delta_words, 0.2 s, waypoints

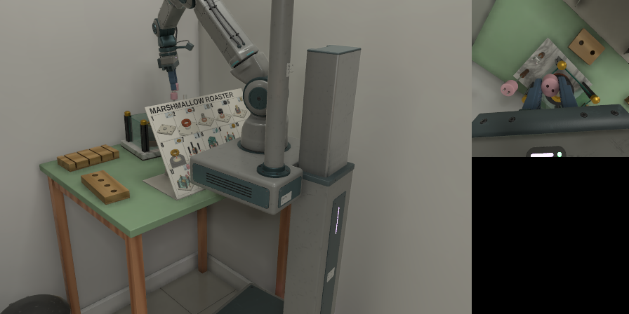R -234 362 1650, 14 99 -1, -4 -1 -100, 26. Base. Camera 617, 1 37 93, 100 -2 0

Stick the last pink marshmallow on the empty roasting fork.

R right 32 down 7 away 25 cw 3 close 2 B500500500
